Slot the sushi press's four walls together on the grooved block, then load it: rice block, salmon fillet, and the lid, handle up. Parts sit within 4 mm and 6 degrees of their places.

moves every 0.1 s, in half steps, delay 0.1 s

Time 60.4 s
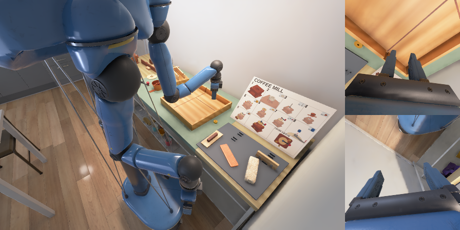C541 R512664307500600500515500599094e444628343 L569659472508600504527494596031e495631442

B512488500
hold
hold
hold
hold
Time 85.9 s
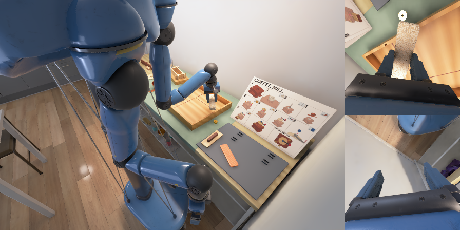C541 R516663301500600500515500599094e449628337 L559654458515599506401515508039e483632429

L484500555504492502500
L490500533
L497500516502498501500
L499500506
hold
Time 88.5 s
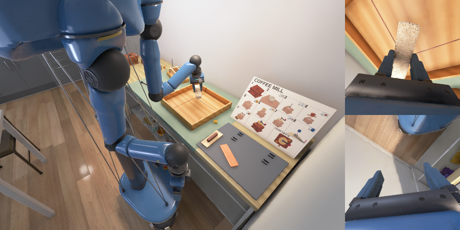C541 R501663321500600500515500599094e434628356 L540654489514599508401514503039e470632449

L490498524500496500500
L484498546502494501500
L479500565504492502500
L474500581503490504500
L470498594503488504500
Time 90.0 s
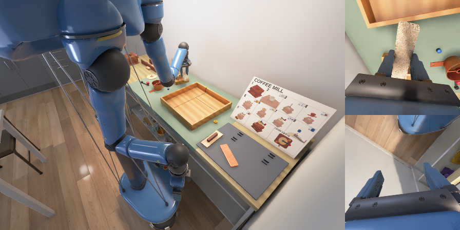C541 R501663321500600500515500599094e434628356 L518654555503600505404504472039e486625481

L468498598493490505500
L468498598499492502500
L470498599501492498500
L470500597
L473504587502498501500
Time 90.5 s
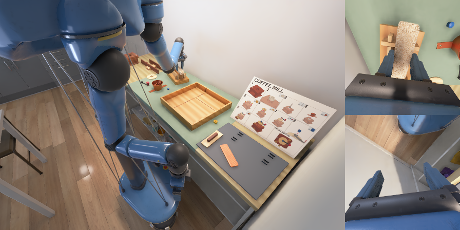C541 R501663321500600500515500599094e434628356 L509655582500600499407500463039e488612505

L478508572502498501500
L488508548
L494508526
L499506511
hold
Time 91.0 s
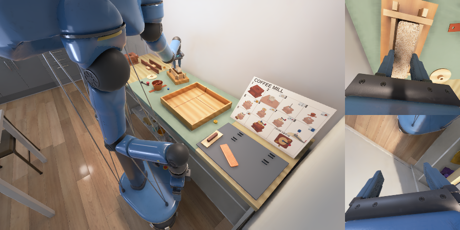C541 R501663321500600500515500599094e434628356 L504657597500600500407500462039e487600518

hold
hold
L500498500
hold
L498498499
L497496501
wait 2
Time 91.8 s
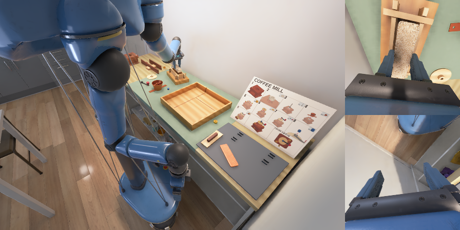C541 R501663321500600500515500599094e434628356 L504657597500600500407500462039e487600519

hold
L500510500
L501520498
L501526498
L500526500
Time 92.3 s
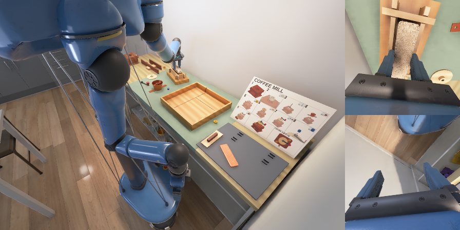C541 R501663321500600500515500599094e434628356 L504660597500600500407500462039e487599519

L500520500
L500514500
hold
hold
hold
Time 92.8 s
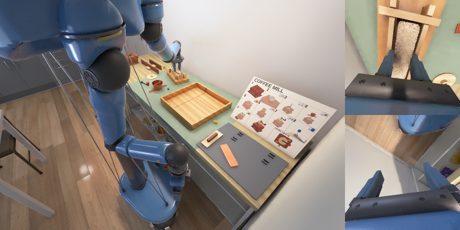C541 R501663321500600500515500599094e434628356 L504665597500600500407500462039e488599519

hold
L498500499500500500515
hold
hold
hold
hold
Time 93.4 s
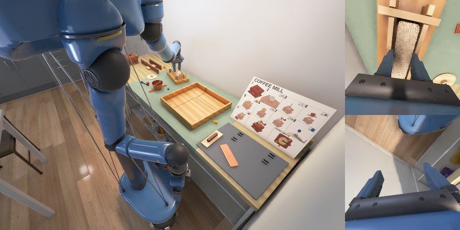C541 R501663321500600500515500599094e434628356 L504665597500600500407500462049e487599519

hold
L500498500
L501490498
L504480491
L510478467
L516482439
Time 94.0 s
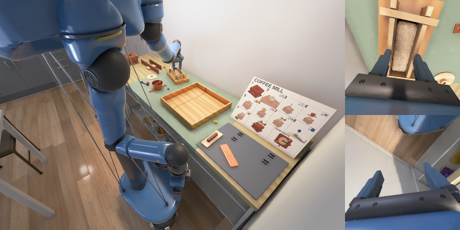C541 R501663321500600500515500599094e434628356 L504663596500600500407500462054e487600518

L523490416
L530496401500502500500
L531500395
L529502394
L529502394497502501500
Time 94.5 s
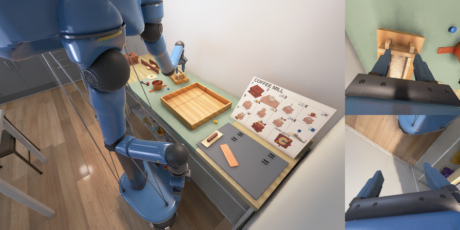C541 R501663321500600500515500599094e434628356 L511660574500600501407500463054e488617498

L529502394498504499500
L531502395501504498500
L531500395504504497500
L531500395504502497500
L531502395504502495500
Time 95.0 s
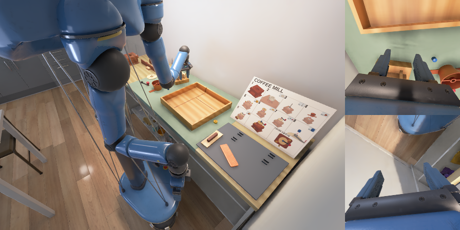C541 R501663321500600500515500599094e434628356 L520660545501600503406502466054e485627476

L532502398504504495500
L532500398502504496500
L531500395499504497500
L531502395
L531502395497502496500
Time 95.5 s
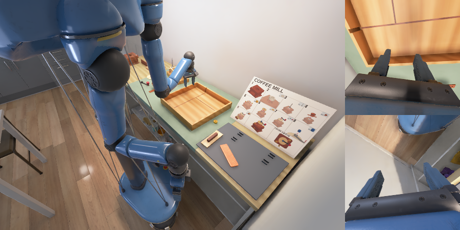C541 R501663321500600500515500599094e434628356 L528660516504600506405506469054e478631456

L531500395497504496500
L531500395496504498500
L531500395496504498500
L531502395496504498500
L531502395495504497500
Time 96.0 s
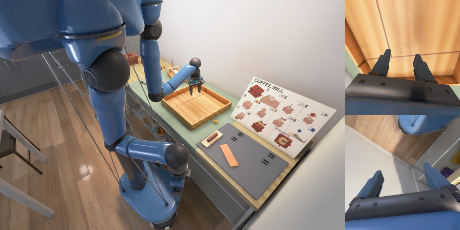C541 R501663321500600500515500599094e434628356 L537660487506600505404507472054e469632448

L532500393
L532500393496502498500
L532502393496504500500
L531502395494504499500
L531500395494504499500
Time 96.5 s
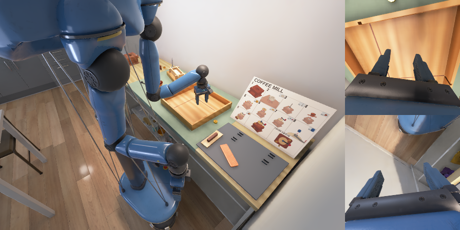C541 R501663321500600500515500599094e434628356 L545660458507600502404508475054e467632450

L532500393
L532500393497504501500
L532500393496504503500
L532500393
L532500393496504503500
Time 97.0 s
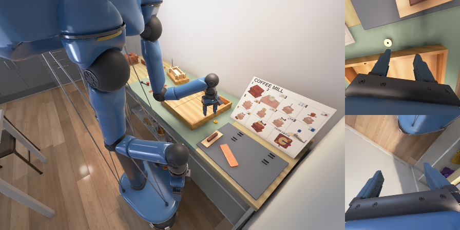C541 R501663321500600500515500599094e434628356 L554660429507600499403506478054e478632449

L531500395498504504500
L531500395500502504500
L529502394501502507500
L529506394503502508500
L530512397502502505500
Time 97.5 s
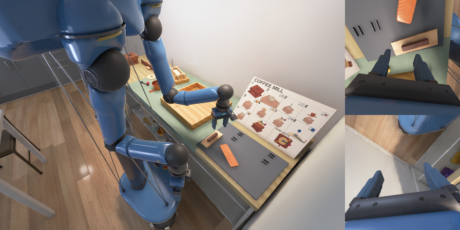C541 R501663321500600500515500599094e434628356 L562661401502600499402502480054e495628438

L529520400
L525530417
L518538435
L511534463
L505526485
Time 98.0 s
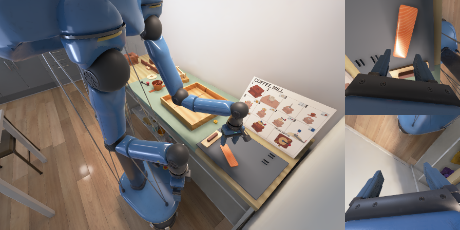C541 R501663321500600500515500599094e434628356 L569667376499600501402500481054e507621424

L502514496
hold
hold
hold
L501506498
